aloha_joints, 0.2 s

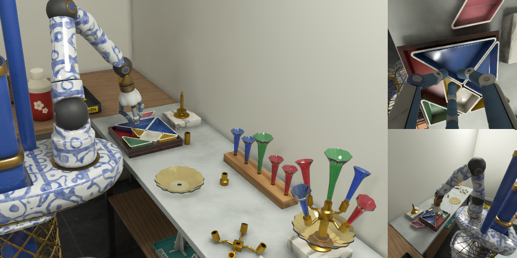R joints -84 27 -52 130 47 26 35, 373 250 82, 22 10 -97, 77 -63 11, 20, tips 0 -18 147, 16 9 146, -16 9 147. Torso joints 491. Base. Camera -284 -1325 893, 46 77 -45, 87 -50 3
[-1.471, 0.469, -0.907, 2.270, 0.818, 0.447, 0.614, 0.14, 0.000, -0.018, 0.147, 0.016, 0.009, 0.146, -0.016, 0.009, 0.147, 0.491, 0.000, 0.000, 0.000]

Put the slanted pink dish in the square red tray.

[-1.312, 0.471, -0.738, 2.201, 0.886, 0.403, 0.276, 0.14, 0.000, -0.018, 0.147, 0.015, 0.009, 0.146, -0.016, 0.009, 0.147, 0.490, 0.000, 0.000, 0.000]
